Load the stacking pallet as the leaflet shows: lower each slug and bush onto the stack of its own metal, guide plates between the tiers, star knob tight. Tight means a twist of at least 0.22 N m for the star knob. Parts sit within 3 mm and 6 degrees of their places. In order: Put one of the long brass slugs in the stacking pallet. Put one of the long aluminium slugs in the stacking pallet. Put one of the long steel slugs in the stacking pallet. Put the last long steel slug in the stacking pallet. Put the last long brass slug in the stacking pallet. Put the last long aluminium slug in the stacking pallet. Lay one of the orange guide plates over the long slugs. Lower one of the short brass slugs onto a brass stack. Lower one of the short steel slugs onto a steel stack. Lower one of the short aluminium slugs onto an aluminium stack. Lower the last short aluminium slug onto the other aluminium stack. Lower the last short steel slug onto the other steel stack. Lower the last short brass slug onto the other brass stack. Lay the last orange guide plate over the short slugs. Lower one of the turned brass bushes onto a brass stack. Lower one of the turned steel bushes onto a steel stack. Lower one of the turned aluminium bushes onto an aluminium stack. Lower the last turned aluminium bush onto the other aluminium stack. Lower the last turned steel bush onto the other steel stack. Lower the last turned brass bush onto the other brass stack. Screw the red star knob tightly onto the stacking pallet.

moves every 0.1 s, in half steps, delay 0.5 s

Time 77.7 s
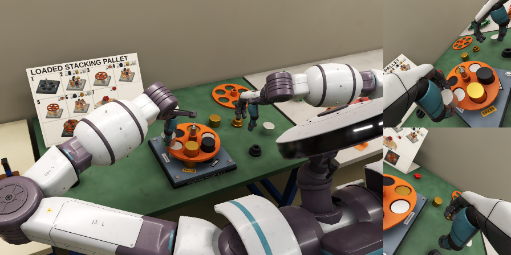C540 R570704510501600500464501593055t521520654i534596655m509595654e692640482 L495698476500600500496500400041t522472653i534411654m509410655e418660360

R550534540500486500500
R531540523500492500500
R511534509
R503526502e503504499
R500514500e500498500
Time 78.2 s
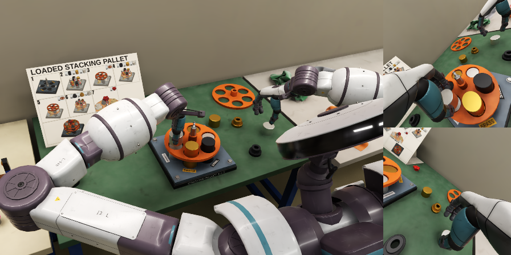C540 R594710529501600500442501582055t521520654i534596655m509595654e716651466 L499702480500600500496500400041t522472653i534411654m509410655e420662370

hold
hold
hold
hold
hold
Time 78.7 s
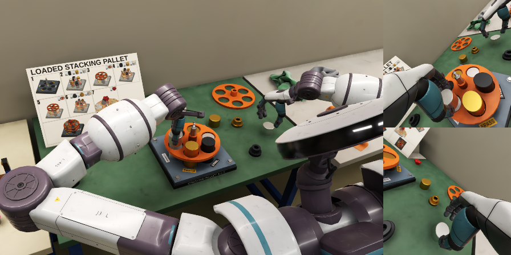C540 R598718532501600500439501579055t521520654i534596655m509595654e719654464 L499702480500600500496500400041t522472653i534411654m509410655e420662370

L500500500
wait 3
R501502498t500497500i500503500m500503500
R502506497t500496500i500504500m500504500 L501500498
R502508497 L502502497
R502508497 L502502497
R502510497 L501502498
R501510498 L501504498
R498510499 L501506498
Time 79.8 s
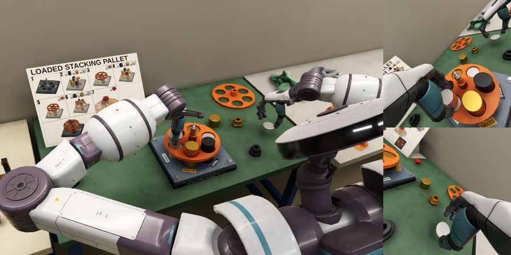C540 R598719531501600500439501580059t521518654i534598655m509597654e719654464 L499702480500600500496500400041t522472653i534411654m509410655e420662370

R498512499 L500506500
R501512498 L500506500
R501510498 L500506500
R500510500 L500506500
R500510500 L500504500
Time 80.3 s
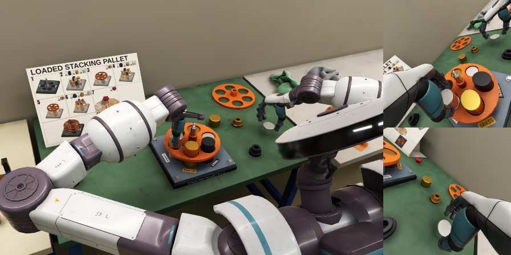C540 R599721531501600500440501580062t521517654i534599655m509599654e719655463 L500704480500600500496500400041t522472653i534411654m509410655e420663369

R500510500 L500504500
R500510500 L500504500e498494496
R500508500 L501504498
hold
R500502500
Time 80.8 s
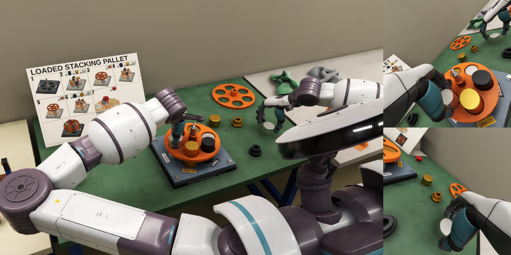C540 R599724531501600500439501580062t521517654i534599655m509599654e719656464 L500706480500600500496500400041t522472653i534411654m509410655e420664369

hold
hold
Rt501505500i500496500m500496500 Lt501483496i499508498m500509497
Rt501509500i500493500m500493500 L500502500t500501500i500501500m500501500
Rt501511500i500490500m500490500 Li500499500m500499500
Rt500511500i500489500m500489500 L500500500
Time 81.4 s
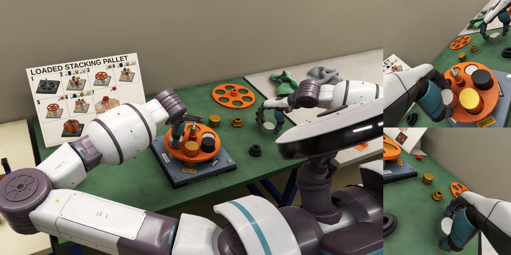C540 R599726531501600500439501580062t521517654i534599655m509599654e719657464 L500706480500600500496500400041t521472653i534411654m509410654e420663369

Rt500502499i499498500m500498500 L500498500t500499500i500499500m500499500
Rt501513497i499495499m500494498 L500496500t500501500i500499500m500499500
Rt502526492i498490497m499489495 L500488500t500504500i500495500m500495500
Rt503532490i499486496m499485494 L500476500t500507500i499493500m500494500
Rt502530491 L498462499t500505500i499495500m500496500
R500498500t502532491i498483496m500482495 L491452496t500502500i500499500m500501500
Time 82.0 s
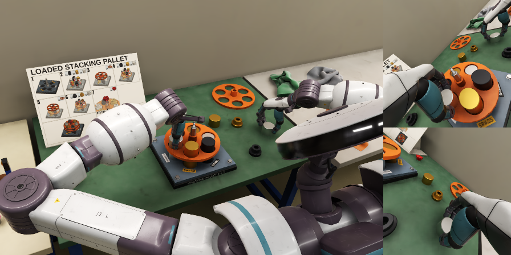C540 R599726531501600500439500580043t522526654i534589655m509590655e719657464 L500706480500600500496500400045t521474653i534409654m509408655e420663369

R500490500 L471458490i500502500
R497480498 L448470480
R481472489 L423488471e485494425
R463468480500498500500e482484517 L406502464
R442462468e470476528 L398514461
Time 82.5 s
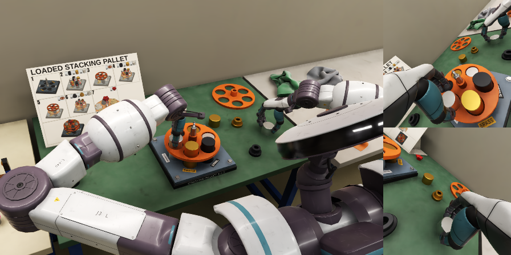C540 R599726531501600500439501580040t522529653i534589654m508590654e719657464 L499700480500600500495500400057t521480653i533403654m509402655e420660369

R426460460500498500500e457474536 L400522460
R415460455500496500500e448474542 L398526461
R411460453500496500500e440468544 L398528461
R408460451500496500500 L400530462500500500500
R408460451500496500500 L400530462
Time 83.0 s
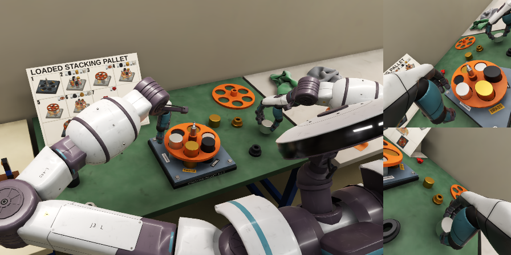C540 R594720528500600500439500579040t522528653i533588654m509590654e715653467 L481695473500600500495500400054t521480653i534405654m509405655e417660349

R408460451500496500500 L400528462
R408464451500496500500e417466541 L401530461e509498439
R406466450500496500500e411462539 L403530462e509496443
R406466450500496500500e409466536 L403530462
R408474451e411472532 L405534463
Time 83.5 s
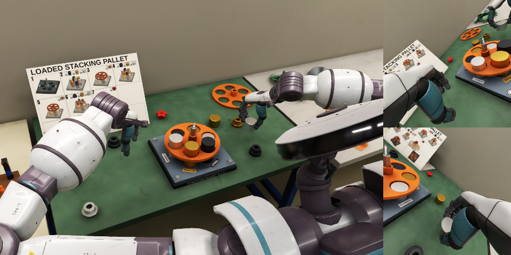C540 R573711517500600500437500578040t522528653i533588654m509590654e703647476 L457702463500600500495500400054t521480653i534405654m509405655e416663330

R415482455500498500500e410474527 L411530467
R429494462499496502500e429484520 L428526474
R450506471e448492513 L447522479
R476516486e468502508 L472518488
R493518496e489512505 L489514495
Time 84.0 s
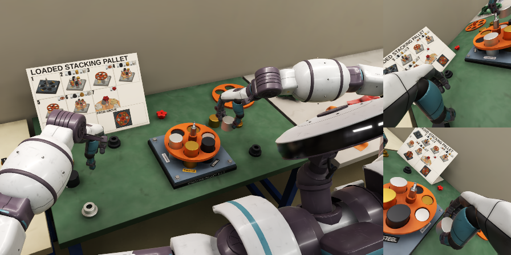C540 R545701502501600500434500575040t522528653i533588654m509590654e675637489 L427711452501600500495500400054t521480653i534405654m509405655e419664312

R500512500e496510502 L498508499
R500506500
hold
hold
hold
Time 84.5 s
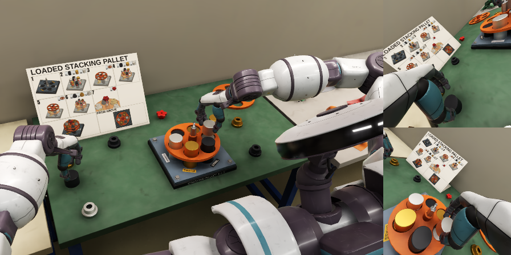C540 R531701495501600500433501574040t522528653i533588654m509590654e663636492 L412718446501600500495500400054t521480653i534405654m509405655e420664308

hold
L500502500t500503500i500496500m500496500
R502500497 L501506498
R502502497 L501510498t500503500
R504502498 L501510498
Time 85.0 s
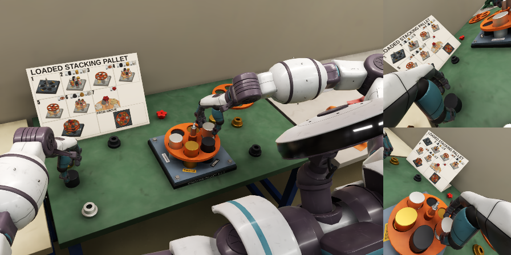C540 R531703495500600500433500574040t522528653i533588654m509590654e663636493 L412718446500600500495500400054t521480653i534405654m509405655e420663308

R503504499 L500510500
R501504498t501532491i499485497m499482494 L500510500
R500506500 L500510500
R500506500 L500510500
R500504500 L500510500
R500504500 L500510500
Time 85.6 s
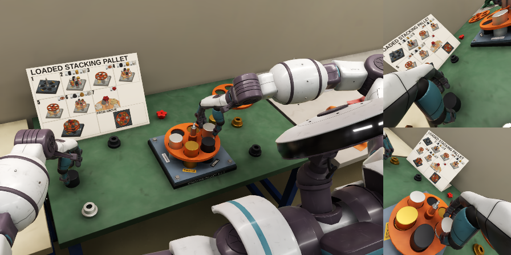C540 R531704494500600500433500574040t522528653i533588654m509590654e663637493 L412720446500600500495500400061t521483653i534401654m509401655e420664308

R500504500 L500510500
R500506500 L500510500
R500506500 L501510498
R500506500 L501510498
L500508500
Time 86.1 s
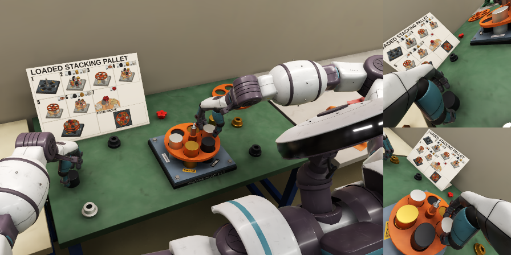C540 R531705494500600500433500574040t521528653i534588654m508590654e663638493 L412723446500600500495500400061t521483653i534401654m509401655e420664308

R500504500
hold
hold
Rt501517496i499492498m500491497 Lt500496500i500503500m500504500
Rt501500500i500499500m500499500 Lt500492500i500507500m500507500
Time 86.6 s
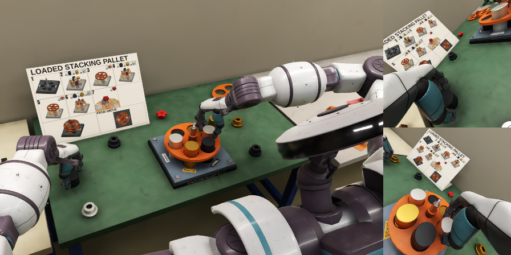C540 R531707494500600500433500574040t521528653i534588654m508590654e663639493 L413726445500600500495500400061t521483653i534401654m509401655e420664308

R500502500t500499500i500501500m500501500 Lt500489500i500510500m500510500
Lt500489500i500511500m500511500
R501500498t500501500i500501500m500501500 Lt500498500i500501500m500502499
R501498498t500499500i500501500m500501500 Lt501488498i499502500m500504498
R500488500t500495500i500505500m500505500 Lt502475494i499508498m499510496
R499478502t500493500i499507500m500506500 Lt503468491i499513497m499514495
R502468508501502498500t500495500i499505500m501505500 Lt502471491
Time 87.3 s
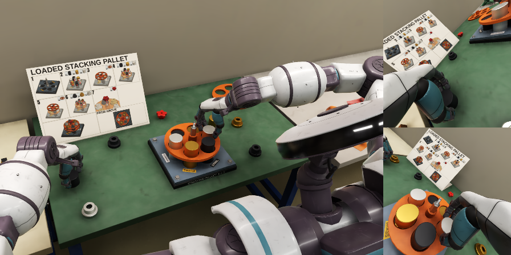C540 R531707494500600500433500574043t521526653i534588655m508591654e663639493 L413726446500600500495500400048t521476653i534407654m509407655e420664308

R506462521501504498500t501498500m501501500 L500498500t502468490i498517496m500518494
R509458544500508500500t501501500m501498500e513478492 L500490500t502468491
R514462569500512500500i500499500e517484492 L502482504
R521480588500514500500e515500496 L513472513500504500500m499518495
R524502598500516500500e513510499 L527466525500508500500
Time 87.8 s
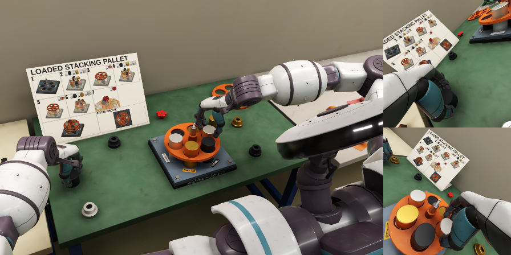C540 R531703494500600500433500574055t521521653i534595655m508597655e663637493 L412726446500600500495500400041t522472653i534411654m508410654e420664308

R523528599500518500500e508518503 L544458539500512500500
R521546595502516501500e501526506 L557456552500516500500
R519560590502514501500 L564456562500520500500
R518568582502514501500 L569456565500522500500
R513570559502512501500 L571456567500522500500
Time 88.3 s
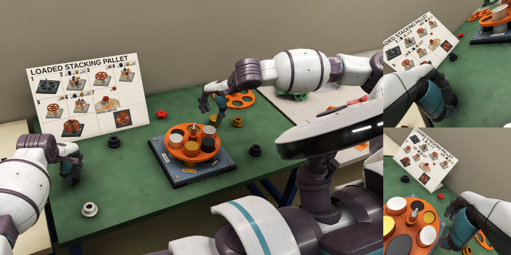C540 R535695511501600500440501580054t521521653i533595655m509596655e667635491 L414723447500600500493500400041t522472653i534412654m509410654e420664310

R509564537 L574456566501520498500e493494579
R505546518503502499500 L574458566501520498500e496490579
R502530504 L575458564502522501500e499492588
R498512499 L576462563502522501500e502494590
L579466562500522500500e505494583
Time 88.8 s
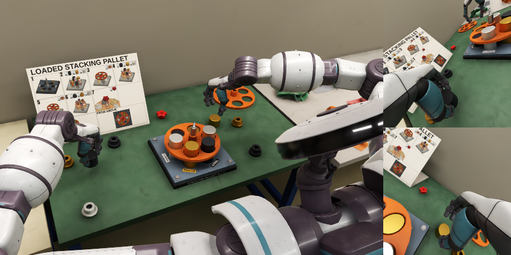C540 R540710535501600499452501588054t521521653i533595655m509596655e666643493 L430712463500600500477500403040t522472653i534412654m508411655e417665328

R500498500 L583464560501522498500e508492585
Re499496502 L586468555501522498500e513492585
L589476550500522500500e515496582
L593476545502522501500e517492576
L598490534502522501500e519498573
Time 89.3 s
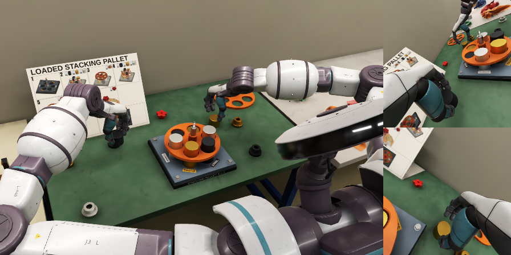C540 R541719538501600500454501589054t521521653i533595655m509596655e666647494 L448703479500600500459500409040t522472653i534412654m508411655e416664346

L602496524501522498500t501468490i498515496m500517494e518498563
L599506513501520498500
L590512505500518500500
L571514502500514500500
L552512501501510498500
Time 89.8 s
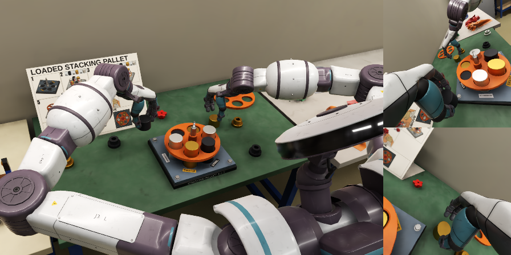C540 R541719539501600500454501589054t521521653i533595655m509596655e665647494 L474696494500600500440500420040t522472653i534412654m508411655e421662373

L532512499501506498500
L513512499e502502504
L501508498e500498500
L498502499e500500500
hold
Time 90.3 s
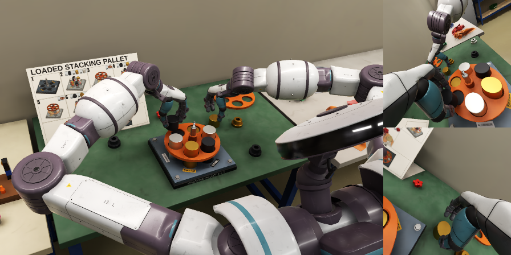C540 R541719539501600500454500589054t521521653i533595655m509596655e666646494 L498700498500600500427500431040t521472653i533412654m508411655e425664384

hold
hold
Rt500498500i500502500m500502500
R501504498t500496500i500504500m500504500 L501496498
R503508499 L502498497
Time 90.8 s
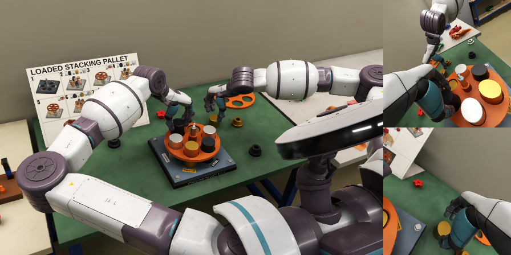C540 R541719539501600500454500589054t521521653i533595655m509596655e666646494 L500703497501600500426500433040t521472653i533412654m508411655e425664385

R503510502 L502500497
R503508502 L501500498
R503510499 L501500498
R501510498 L501502498
R501510498 L501502498
R500510500 L500502500
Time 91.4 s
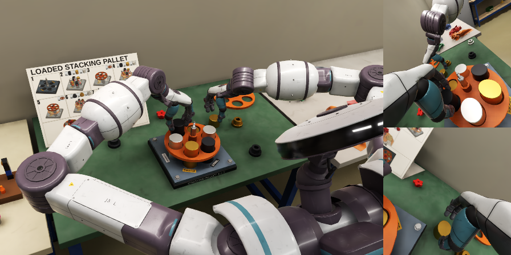C540 R541720539501600500454500589061t521518653i533598655m509599655e666647494 L501703497501600500426501432040t521472653i533412654m508411655e425665384

R500510500 L500502500
R500508500 L501502498t500468490
R500508500 L501502498
R501510498 L501502498
R501510498 L500504500
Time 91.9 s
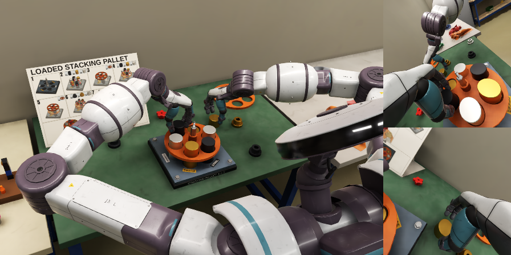C540 R541723539501600500454500589061t521517653i533599655m509599655e666649494 L501705497501600500426501432040t521472653i533412654m508411655e425665384

R500510500 L500506500
hold
hold
R500500500
hold
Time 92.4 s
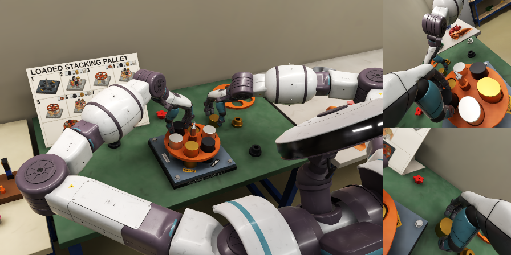C540 R542725539501600500454500589061t521517653i533599655m509599655e666650494 L501706497501600500426501432040t520472653i533412654m508410655e425666384

Rt500503500i500498500m500498500 L500504500t501475494i499511498m500514496
Rt500506500i500495500m500495500 L500502500t500492499i500504500m500505499
Rt500509500i500491500m500491500 Lt500501500i500499500m500499500
Rt500511500i500490500m500489500 L499500502
Rt500505500i500494500m500493500 Li499499500m500499500
Rt500505499i500498499m500498499 L500498500t500500499i500499500
Rt501517496i499493498m499493497 L500496500t500502500i500497500m500497500
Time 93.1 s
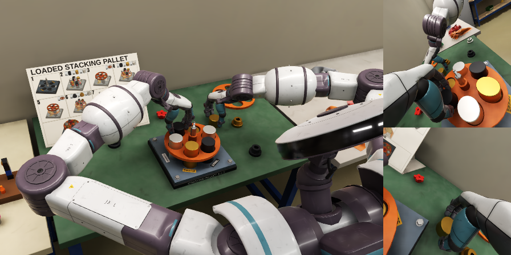C540 R542726539501600500454500589057t521520653i533597655m509598655e666651494 L501707497501600500426501432041t520473653i534412654m508410655e425666384

Rt503529492i498487497m499487495 L500488500t500506500i500493500m500494500
Rt503529492i498486497m499485495 L500478500t501506500
Rt503531491i499483496m499483495 L498462499t501503500i500497500m501498499e500478500
R500498500m500482495 L492452497m501501499e500472500
R500488500t503531491 L472456491i500501500
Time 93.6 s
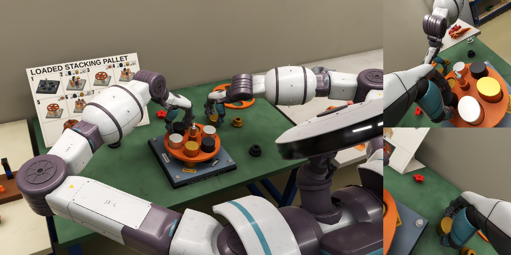C540 R542727539501600500454500589043t521527653i534590654m509591654e666651494 L501706497501600500426501432046t520475653i534409654m508408655e425666384

R498476499m500483495 L448472484500498500500m500501500
R494452494 L423486478500496500500
R490430486500502500500e498464496 L406498471500496500500e482500445
R479410470e488452499 L400510467500494500500e479502433
R468404455502504501500e478450497 L398516468500494500500e483508438
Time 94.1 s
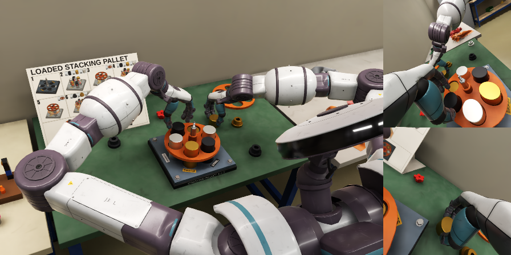C540 R542726539501600500454501589041t522528653i534589654m509590654e666650494 L498697496501600500426501433055t521480653i534404654m509404654e424662383

R459412442500504500500e466452497 L398524468499494502500e487512443
R455422434500504500500e461452498 L399526471499496502500e489510445
R447440424498504499500e448456502 L400528470500496500500e490510450
R443456419501506498500 L398526468500494500500e492508454
R441480415501506498500 L398528468499494502500e494508455
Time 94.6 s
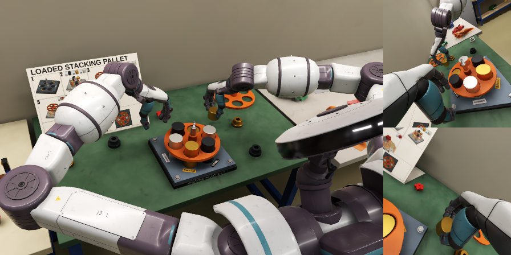C540 R537709533500600500455500590041t521528653i535588654m509590654e664642493 L474697489501600501429501429055t521480653i534405654m509405654e419663367

R445498420500506500500 L400528470499494502500e496508463
R458518441498504499500 L401528472500494500500e497506462
R474530463 L399528471500494500500
R489532481 L400528470
R497524493 L402528471499496502500
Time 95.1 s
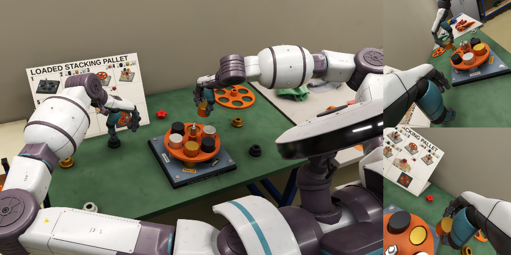C540 R523696513500600501460500592040t521528653i535588654m509590654e650631494 L446705481501600500433501426055t521480653i534405654m509405654e417666354

R500510500 L406528471499494502500e499504483
R500502500 L414528474499494502500e500500486
R501498498 L429526477
L446522483499498502500
L469516492
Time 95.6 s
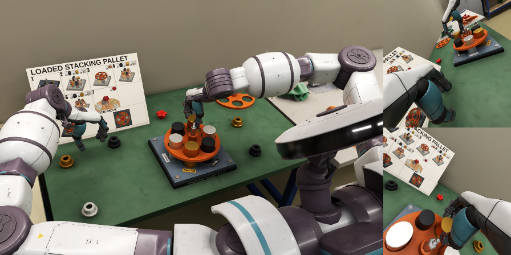C540 R517703504501600500462500592040t521528653i535588654m509590654e641633495 L419712473501600500436501423055t521480653i534405654m509405654e416669345

L488512497502498501500
hold
L501502498
hold
hold
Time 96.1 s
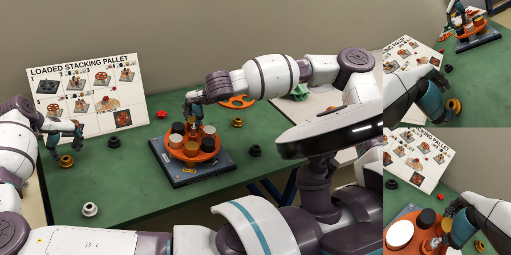C540 R517704504501600500461500592040t521528653i535588654m509590654e641634495 L402719467501600500438500421055t521480653i534405654m509405654e416670344

hold
R503498502
R505498503
R503502502
R502504501
R500506500
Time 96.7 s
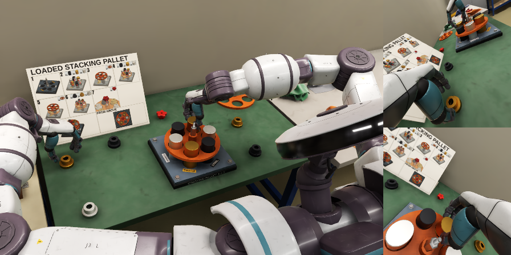C540 R517704504501600500462501592040t521528653i535588654m509590654e641634495 L402720467501600500439501421055t521480653i534405654m509405654e416670343

R500506500
R501506498
R501504498
hold
R500502500500502500500t504532490i497484496
